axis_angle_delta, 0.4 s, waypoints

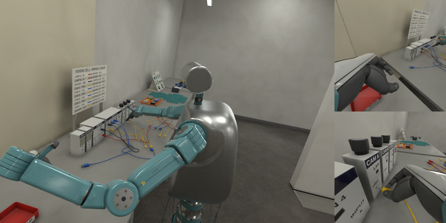R 647 -596 48, 63 -1 -78, -1 -100 0, 1, tips 16 36 124, 18 57 125, 7 46 63. L 516 402 232, -23 -63 -74, -94 34 0, 16, tips 15 -25 124, 16 -68 125, 7 -43 74. Base. Camera 50 913 694, 16 -94 -31, -97 -22 14

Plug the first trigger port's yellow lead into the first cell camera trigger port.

right position: 0.2 0.0 0.0; rotation: 0.07 0.18 -0.98 2.6; gripper: 0.0; thumb: 0.1 1.4 -0.5; index: 0.1 -1.5 -0.6; middle: 0.0 0.0 0.0
left position: 0.0 0.0 0.0; gripper: 1.6; thumb: 0.0 0.0 0.0; index: 0.0 0.0 0.0; middle: 0.0 0.0 0.0
base: 0.0 0.0 0.0
